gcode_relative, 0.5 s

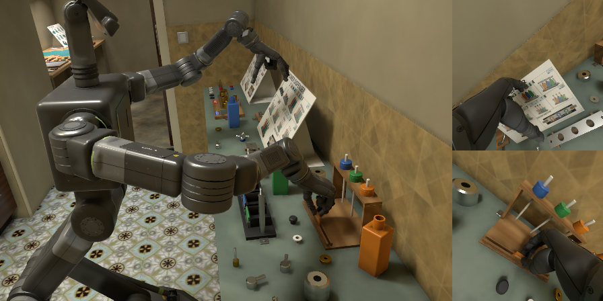R 600 -150 865, 0 0 -100, 100 0 0, 0, tips 15 39 124, 24 54 125, 7 53 126, -10 41 59, -21 40 54. L 553 290 1132, 0 0 -100, -100 0 0, 96, tips 15 12 123, 24 -105 124, 6 -106 125, -10 -40 66, -22 -39 60. Base. Camera 315 -964 1470, 5 90 -43, 99 -8 -7

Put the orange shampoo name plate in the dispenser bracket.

T1 G91 G1 X-24.2 Y21.0 Z47.3 A-1.2 B-0.3 C0.1 S0.0
T1 M100 (ring) 0.2 1.4 -2.2
T1 M100 (little) -0.5 1.2 -1.7
T2 G91 G1 X-18.3 Y56.0 Z-25.5 A0.0 B0.0 C0.0 S77.0
T2 M100 (thumb) 0.1 -11.5 1.0
T2 M100 (index) 0.0 10.2 0.7
T2 M100 (middle) 0.4 10.3 0.0
